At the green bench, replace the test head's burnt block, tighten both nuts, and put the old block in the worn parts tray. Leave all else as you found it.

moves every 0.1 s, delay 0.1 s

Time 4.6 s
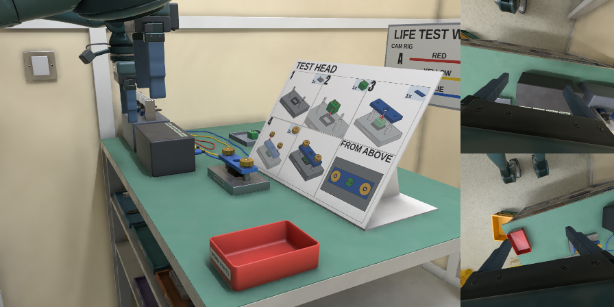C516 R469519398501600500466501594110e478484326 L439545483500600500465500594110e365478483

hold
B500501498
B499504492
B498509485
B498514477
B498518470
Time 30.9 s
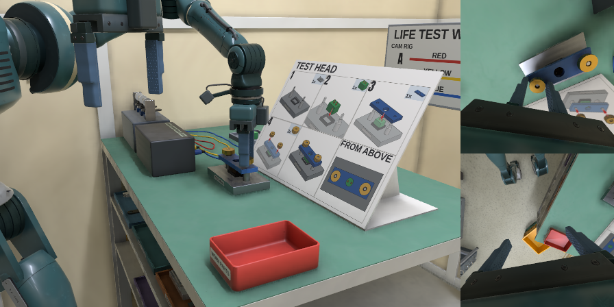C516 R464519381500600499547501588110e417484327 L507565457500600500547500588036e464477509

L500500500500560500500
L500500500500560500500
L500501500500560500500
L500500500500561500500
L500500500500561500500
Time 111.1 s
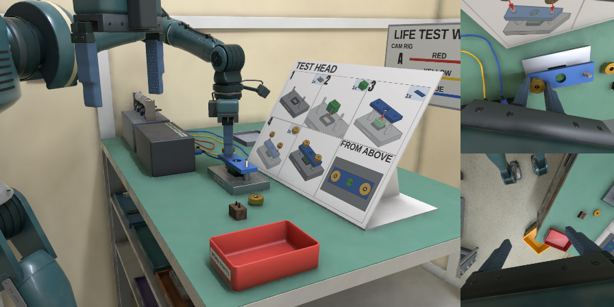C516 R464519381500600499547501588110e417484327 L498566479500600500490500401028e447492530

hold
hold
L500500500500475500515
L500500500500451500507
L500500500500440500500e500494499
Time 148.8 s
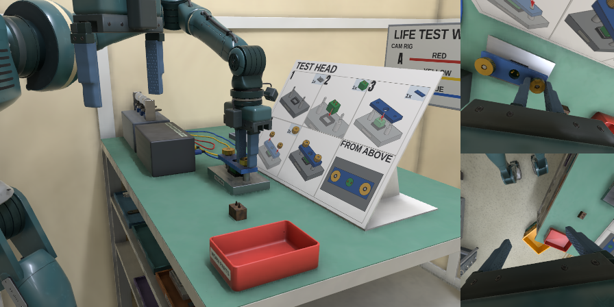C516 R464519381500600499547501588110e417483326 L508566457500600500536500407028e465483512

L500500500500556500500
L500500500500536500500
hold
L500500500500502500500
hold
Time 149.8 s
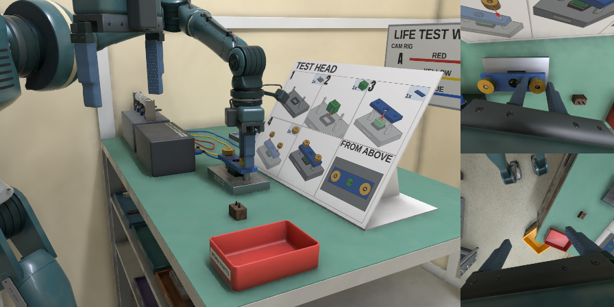C516 R464519381500600499547501588110e417483326 L508566457500600500539500408036e465484512

L500500500500440500500
L500500499500440500500
L500500500500440500500
L500500500500440500500
L500500500500440500500
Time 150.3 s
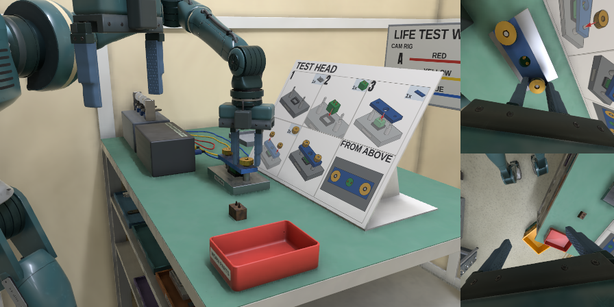C516 R464519381500600499547501588110e417483326 L508566457500600500600500494036e465481510

L500500500500440501500e500497498
L500500500500440501500
L500500500500440500500
L500500500500440500500
L499500500500440500500
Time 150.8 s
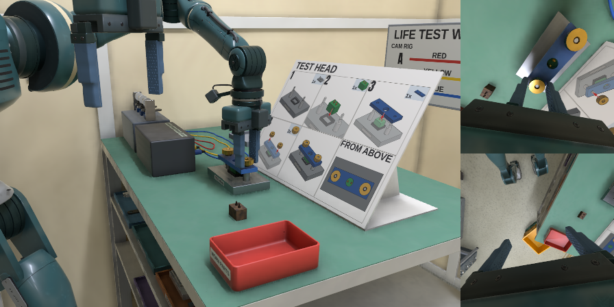C516 R464519381500600499547501588110e417483326 L507566457499600500539501592036e465478508

L500500500500440500500
L500500500500440500500
L500500500500440500500
L500500500500440500500
L500500500500440500500
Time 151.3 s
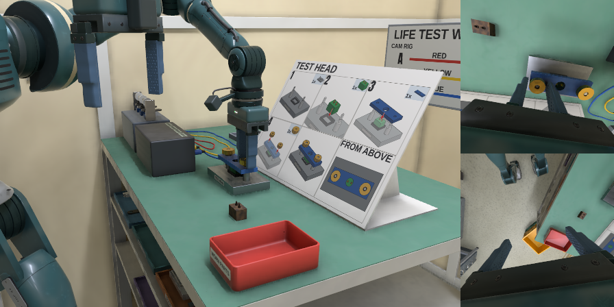C516 R464519381500600499547501588110e417483326 L507566456500600499444500583036e465473505

L500500500500440500500
L500499500500440500500
L500500500500440500500
L500500500500440500500
L500500500500448500464
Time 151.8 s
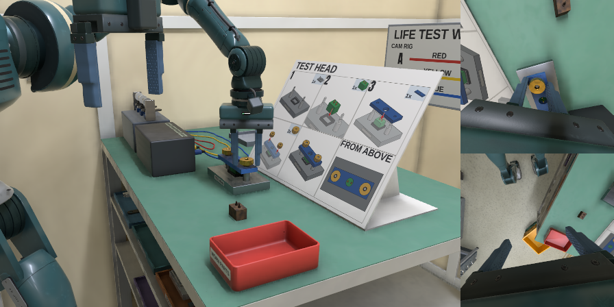C516 R464519381500600499547501588110e417483326 L508566456500600500403500477036e465467499

L500499500500489500500
L500500500500534500500
L500501500500556500500e500512511
L500501500500560500500e500512511
L500501500500560500500e500513511
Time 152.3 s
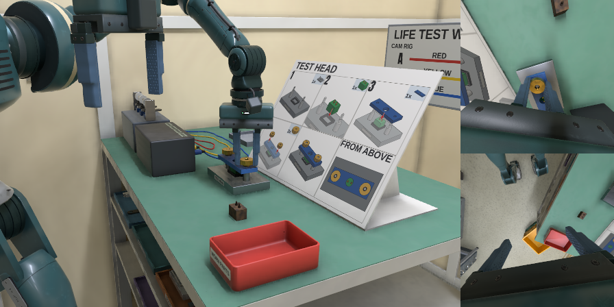C516 R464519381500600499547501588110e417484326 L507566456500600500406500533027e465470502

L500501500500561500500e500512510
L500501500500561500500
L500501500500560500500
L500501500500560500500
L500501500500560500500
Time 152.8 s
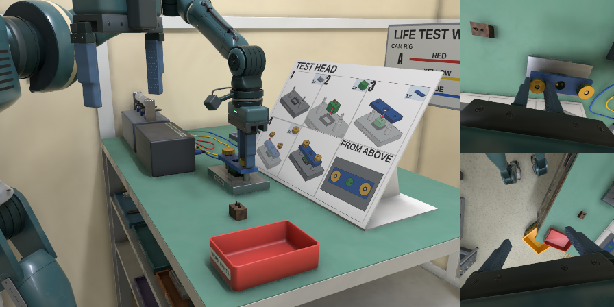C516 R464519381500600499547501588110e417484326 L507566456500600500488500599027e465476507

L500501500500560500500
L500501500500560500500
L500501500500560500500
L500501500500560500500
L500501500500560500500
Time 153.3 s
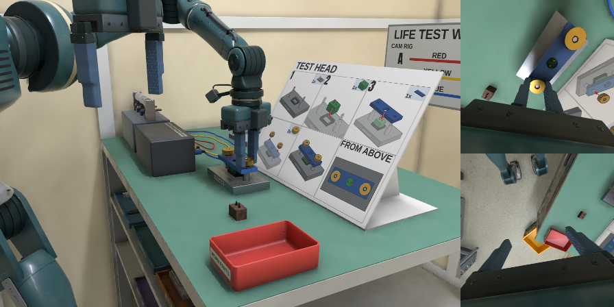C516 R464519381500600499547501588110e417484326 L507566457500600500584500555027e465480510

L500501500500560500500
L500501500500560500500
L500501500500561500500
L500501500500561500500
L500500500500560500500
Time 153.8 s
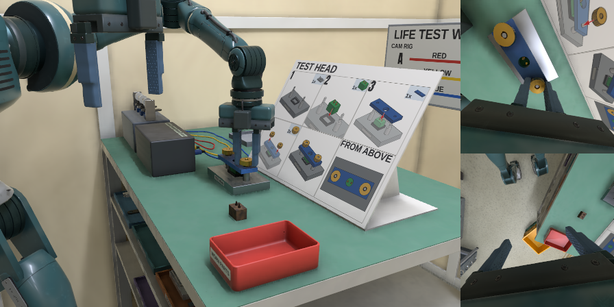C516 R464519381500600499547501588110e417484326 L508566457500600500586500449027e465482511

L500500500500560500500
L500500500500560500500
L500500500500560500500
L500500500500556500500
L500500500500536500500
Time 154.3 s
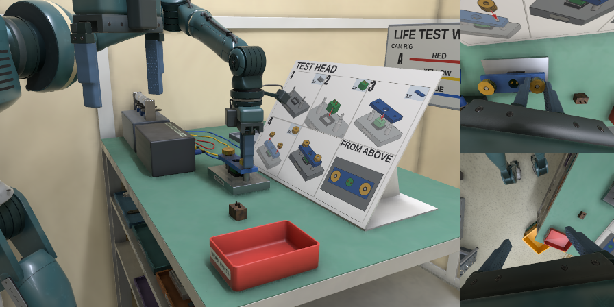C516 R464519381500600499547501588110e417484326 L508566457500600500495500400027e465484512

hold
L500500500500502500500
hold
L500500500500496500514
L500500500500475500509e500502501
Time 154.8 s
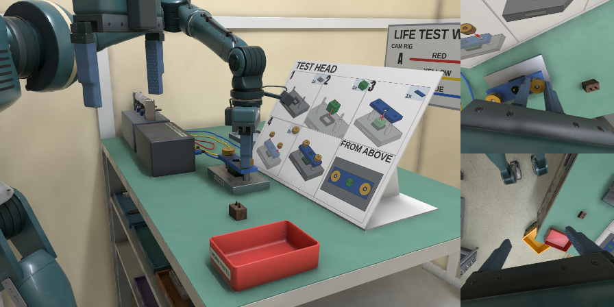C516 R464519381500600499547501588110e417484326 L508566457500600500485500401031e465484512

L500500500500453500500
L500501500500442500500
L500500500500440500500
L500500500500440500500
L500500499500440500500
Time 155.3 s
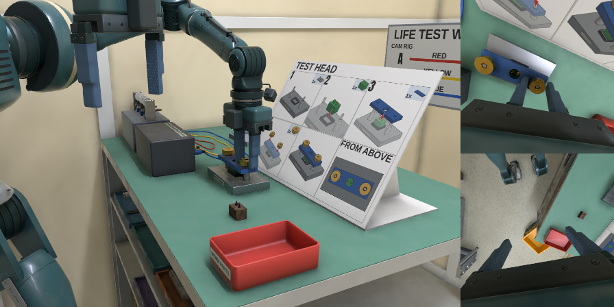C516 R464519381500600499547501588110e417484326 L508567457500600500582500443036e464483511

L500500500500440500500
L500500500500440500500
L500500500500440500500e501497498
L500500500500440500500e501497498
L500500500500440501500e500496497
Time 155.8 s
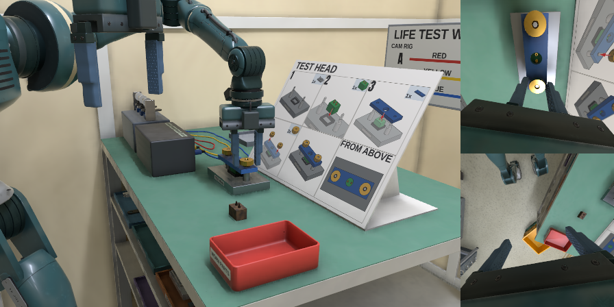C516 R464519381500600499547501588110e417483326 L507567457500600500588500548036e465480510

L500500500500440501500
L500500500500440500500
L500500500500440500500
L500500500500440500500
L500500500500440500500
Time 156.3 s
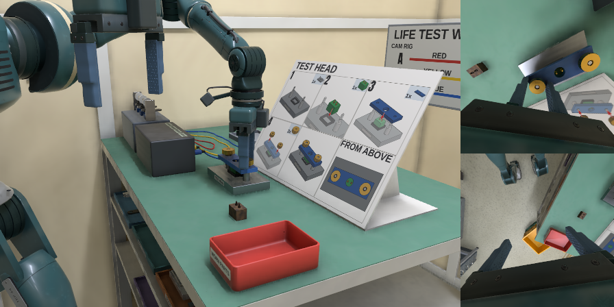C516 R464519381500600499547501588110e417484327 L507567457499600499507501600036e465477507

L500500500500440500500
L500500500500440500500
L500500500500440500500
L500500500500440500500
L500500500500440500500
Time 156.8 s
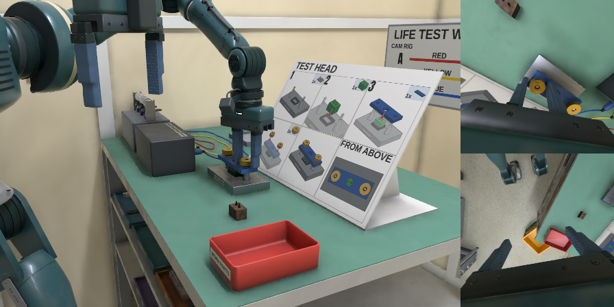C516 R464519381500600499547501588110e417484327 L508567456500600499414500550036e465471503

L500500500500440500500
L500500500500440500500
L500500500500448500464
L500500500500489500500
L500500500500534500500
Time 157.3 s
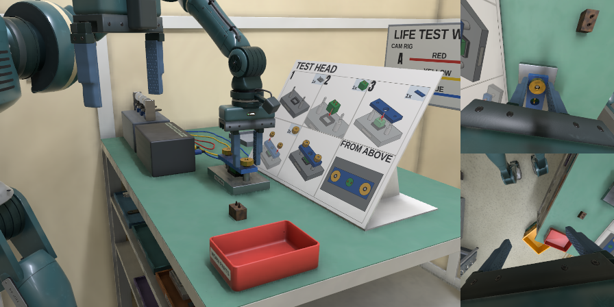C516 R464519381500600499547501588110e417484327 L508567456500600500404500471029e465467499

L500500500500556500500
L500500500500560500500
L500500500500560500500
L500500500500560500500
L500500500500560500500
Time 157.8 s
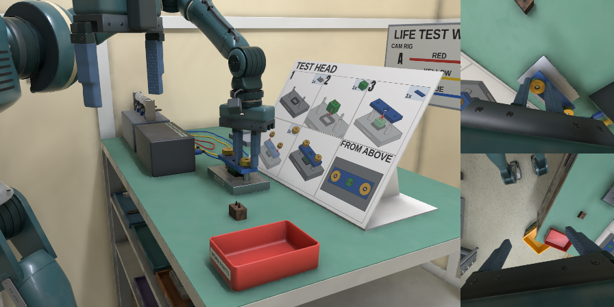C516 R464519381500600499547501588110e417484327 L507567456500600500429500570028e465474505

L500500500500561500500
L500500500500561500500
L500500500500560500500
L500500500500560500500
L500500500500560500500
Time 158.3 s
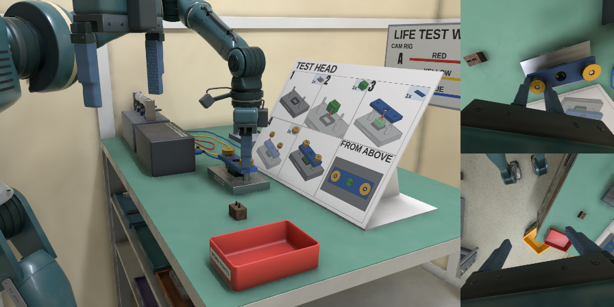C516 R464519381500600499547501588110e417484327 L507567457500600500532500595028e465479509

L500500500500560500500
L500500500500560500500
L500500500500560500500
L500500500500560500500
L500500500500560500500
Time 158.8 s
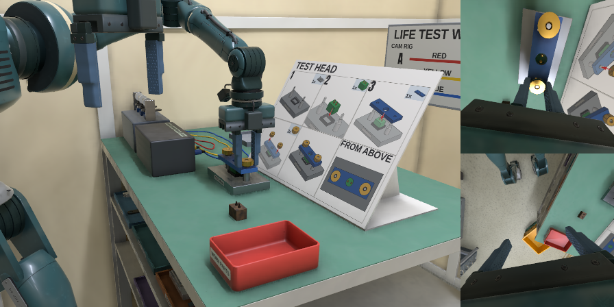C516 R464519381500600499547501588110e417484327 L507567457500600500600500502028e465482511

L500500500500560500500
L500500500500560500500
L500500500500560500500
L500500500500560500500
L500500500500560500500
